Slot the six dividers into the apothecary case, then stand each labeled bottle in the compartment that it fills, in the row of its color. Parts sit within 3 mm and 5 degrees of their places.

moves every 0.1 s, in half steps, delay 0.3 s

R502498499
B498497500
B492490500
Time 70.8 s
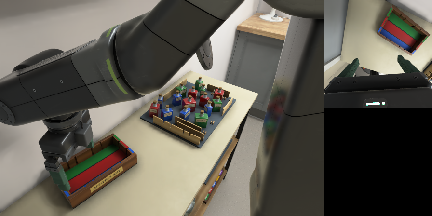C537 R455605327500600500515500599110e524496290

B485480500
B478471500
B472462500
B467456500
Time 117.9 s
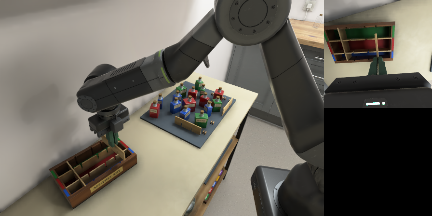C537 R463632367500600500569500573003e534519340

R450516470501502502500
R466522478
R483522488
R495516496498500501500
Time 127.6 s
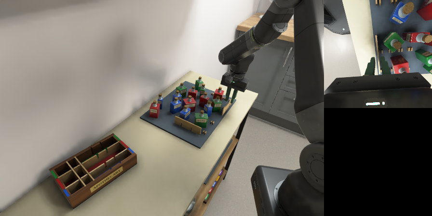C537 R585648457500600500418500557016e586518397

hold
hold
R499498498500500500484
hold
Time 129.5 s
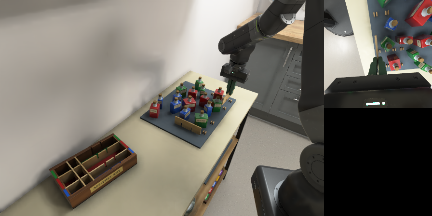C537 R580632453500600500420500560003e586511388

R409488436498530501500
R409496436498534501500
R412500436500536503500
R413504438501536502500
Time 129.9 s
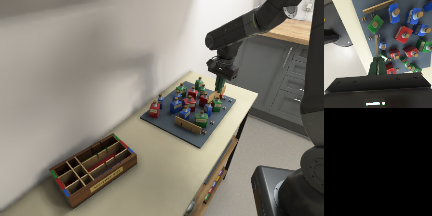C537 R559624439501600500435500576003e579504373

R414506439500538500500
R416506441498538501500
R418504441498538501500
R421504442498538501500
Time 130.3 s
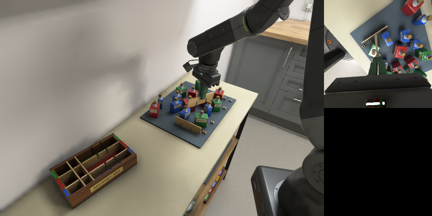C537 R542625427501600501455500589003e574503367

R422504443501538502500
R424504445501538502500
R422504443498536501500
R421506444498536501500
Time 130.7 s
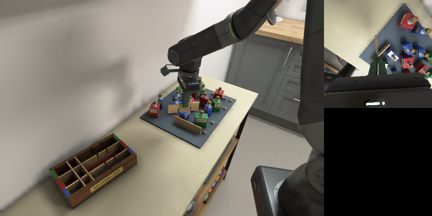C537 R522626414501600500486500599003e564505361

R421506444500538500500
R420504443501538502500
R418504441500538503500
R417504440498538501500
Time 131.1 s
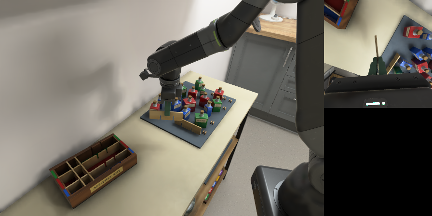C537 R507628403501600500510500599003e558507357

R416506438498536501500
R412506436500536500500
R412506436501534502500
R410510437500532503500
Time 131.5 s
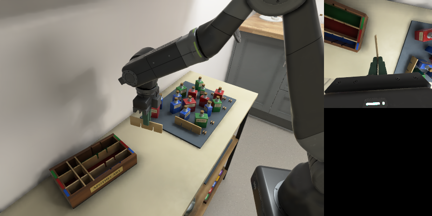C537 R488629391500600500538500592003e548511351

R413512438498528501500
R421516444500524500500
R431520452501520502500
R448524461500514503500
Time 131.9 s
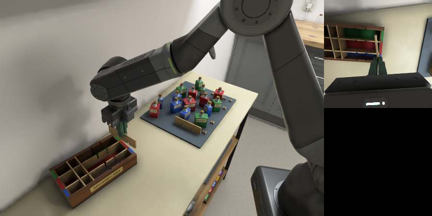C537 R466632375500600500562500579003e535519343

R464526472498508501500
R482524486
R495518496
R500508500
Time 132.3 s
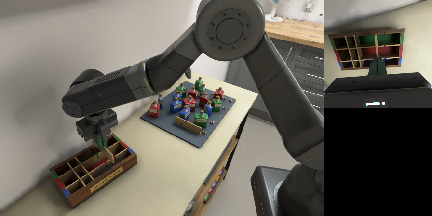C537 R455636367500600500570500571003e528525340

hold
hold
R503498500
hold
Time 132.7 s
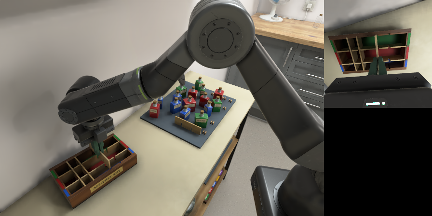C537 R453640366500600500571500571003e525529339

hold
R503498500
R504498502
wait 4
R503500500
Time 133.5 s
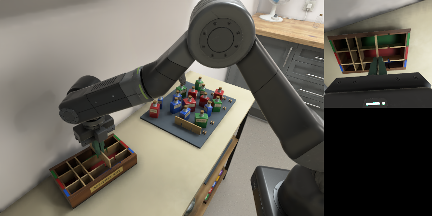C537 R453640366500600500571500571003e525529340

R503502500
R503504500
R502506499
R502504499
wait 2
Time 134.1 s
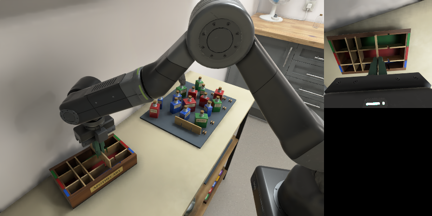C537 R453640366500600500570500571003e525529340

R503514500
R503530500
R502536499
R502532499
R503526500
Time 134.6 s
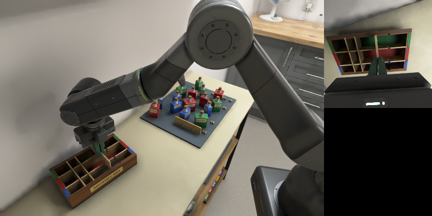C537 R453642366500600500571500571003e524530340

R503516500501500502510
R503506500
hold
hold
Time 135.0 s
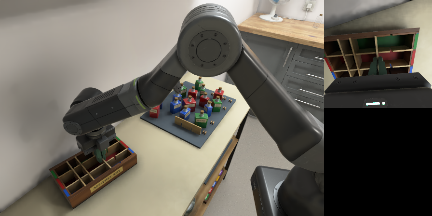C537 R453650366500600500570500571003e521533340

hold
hold
R503482500
R508464504
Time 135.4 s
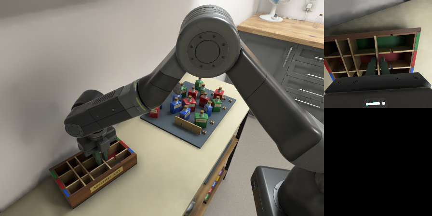C537 R454651366500600500571500571013e521534340

R528452517
R551450534500498500500
R572456549500496500500
R583464558499496498503
R587472560499494498500
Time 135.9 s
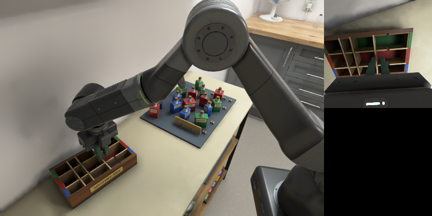C537 R456644368500600500571500571013e525529341

R590476560500494500500
R591480562502494499500
R591480562502492499500
R590482560500492500500
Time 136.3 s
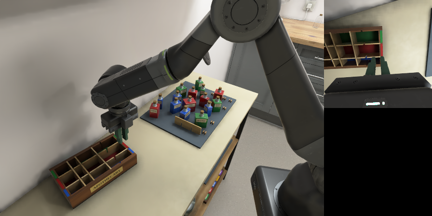C537 R475636382500600500567500574013e539517348

R590484560500492500500
R591484562502492499500
R591486562502494499500
R591488562500494500500
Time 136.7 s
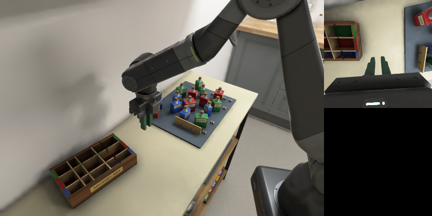C537 R492632393499600500564501577016e548511353

R590492560500494500500
R582496556502494499500
R573502548
R558508537502498499500
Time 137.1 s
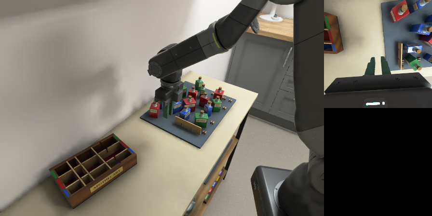C537 R512630407499600500560501580016e558507359

R542516526
R524520515
R508518504
R502510499
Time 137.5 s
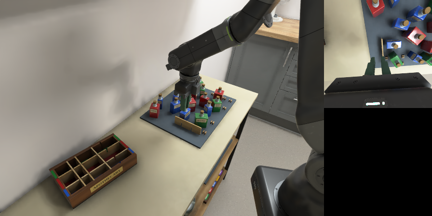C537 R529631419499600500557500582016e565506366

hold
R502498499500500500500
hold
R500500497
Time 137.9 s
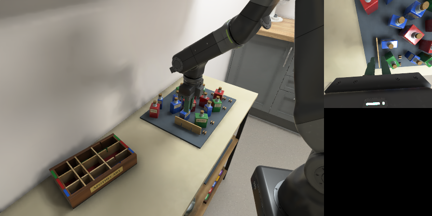C537 R530634420500600500557500582016e564507367

R504512495
R508526494
R509546496
R505558496
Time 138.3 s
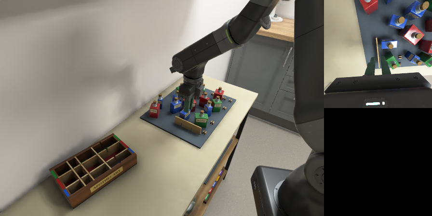C537 R530635420500600500557500582016e563508368

R500556497
R500546497
R502532499
R502518499
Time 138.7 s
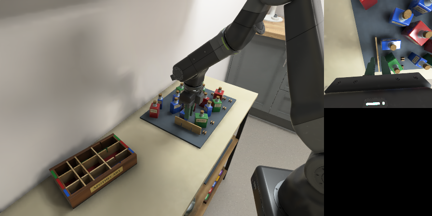C537 R532644420500600500557500582016e560511372

hold
R502500496
R502498496500500500484
hold
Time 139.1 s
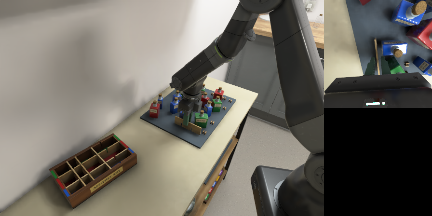C537 R531652420500600500557500582016e556516375

hold
hold
hold
hold
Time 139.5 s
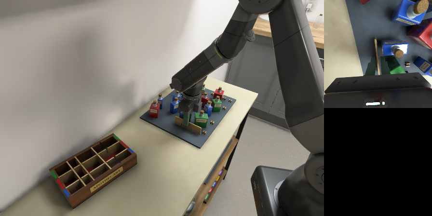C537 R532652420500600500557500582004e556516375

hold
hold
R500498497
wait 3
R500484497
R499466496500498500500
R490452490500492500500
R478448484500482500500
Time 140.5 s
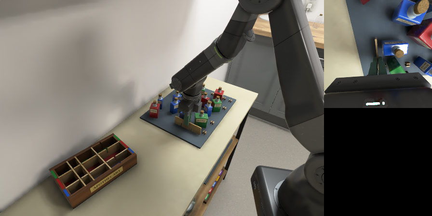C537 R531652420500600500557500582003e556516375

R457454470500464500500
R439464458500446500500
R435474454500436500500
R440482457500432500500
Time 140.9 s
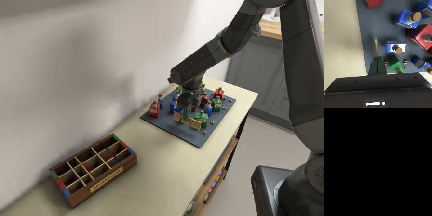C537 R529643418500600500551500586003e559511370

R444486462500432500500
R448490464500432500500
R449492466500432503500
R454492465498432501500
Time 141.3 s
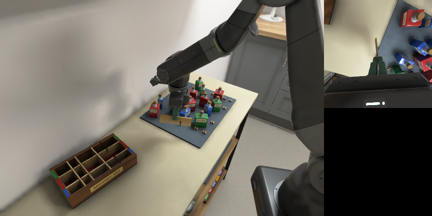C537 R515637409500600500508500600003e556510362

R455492466500430500500
R453494468500430500500
R454496469500432500500
R456494468498432501500
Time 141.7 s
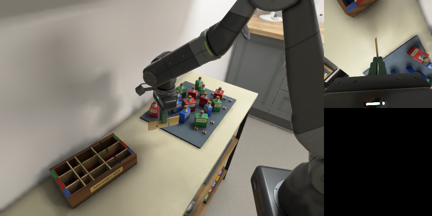C537 R504635402500600500457500590003e551510358

R456494468500432503500
R456496468501432502500
R453496468500430500500
R452496466500430500500
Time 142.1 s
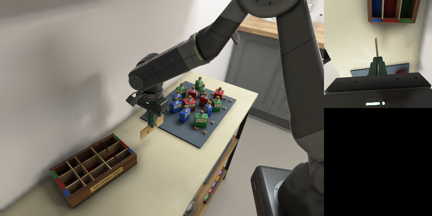C537 R494634395500600500418500557003e547512354

R452496466500432500500
R449496466498432501500
R445498464498432501500
R443500460501432502500
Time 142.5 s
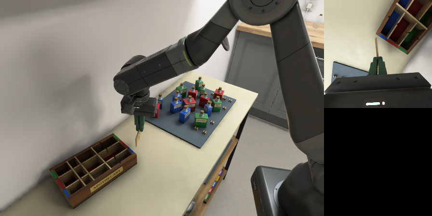C537 R482634387500600500400500501003e541515349

R440506457501436502500
R442508459500444500500
R453516468500458500500
R468522477498474501500
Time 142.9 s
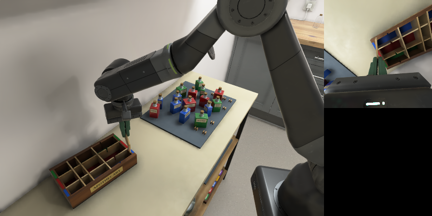C537 R470634379500600501412500452003e534520345

R483520488498488501500
R496516495
R502508499
hold
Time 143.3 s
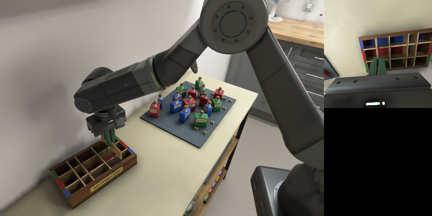C537 R461637373500600500428500430003e529524343

hold
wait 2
R503498500
hold
hold
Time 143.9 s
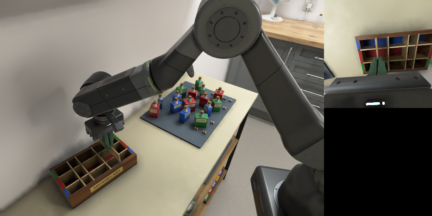C537 R460640373500600500429500429003e528526343

hold
R501500502501500502500
R501500502502500503500
R503502500
R502504499
R502506499
R502504499
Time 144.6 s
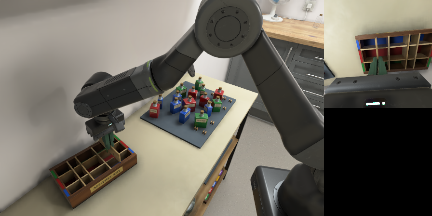C537 R460640373499600501429500429003e528525343

hold
hold
R501514502
R501528502
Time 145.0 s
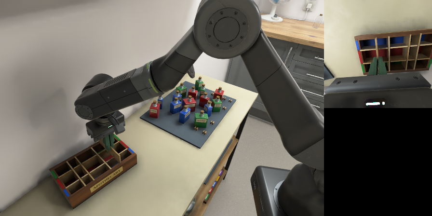C537 R460641373499600501429500429003e528526343

R503536500
R502534499
R502526499
R503516500501500502510
R503506500
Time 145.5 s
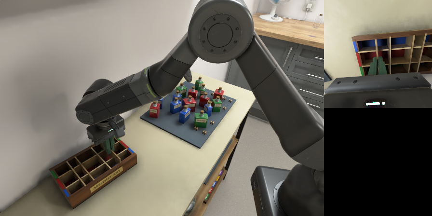C537 R460647373499600501429500429003e525529344

hold
R503502500500500500500
hold
R502498499
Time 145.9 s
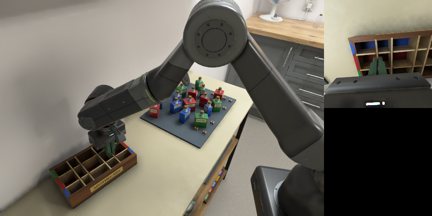C537 R460650373498600501429500429003e524530344

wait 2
R503482500
R508466504500504500500
R526456518500514500500
R547456532500528500500
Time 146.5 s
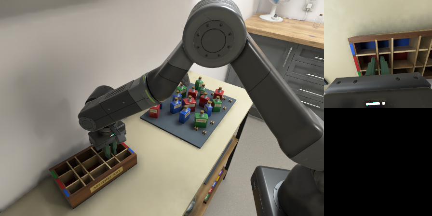C537 R460650373498600501429500429013e525530344

R566458548500544500500
R579468556499558498517
R580476557496566498500
R578482554496570498500
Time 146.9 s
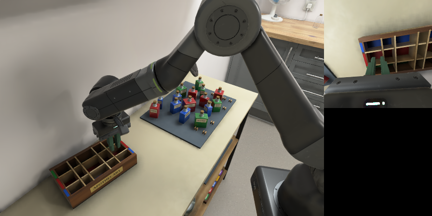C537 R465643377498600501422500438013e530524345

R573486550497570500500
R568490547497570500500
R564490545497570500500
R562492543497570500500
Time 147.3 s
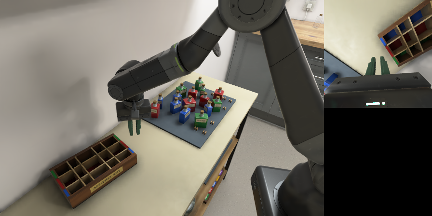C537 R482637389499600499402499481016e540517352

R561490542497570500500
R560492540496570501500
R558492541497570502500
R556492541498570501500
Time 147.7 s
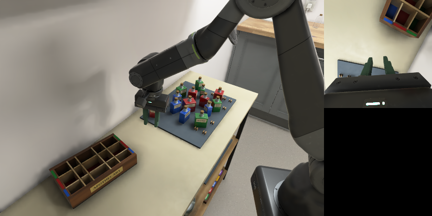C537 R498635400498600497408499540030e550512358

R557492540498570501500
R557490540500570503500
R557490540500570503500
R556492538500570503500
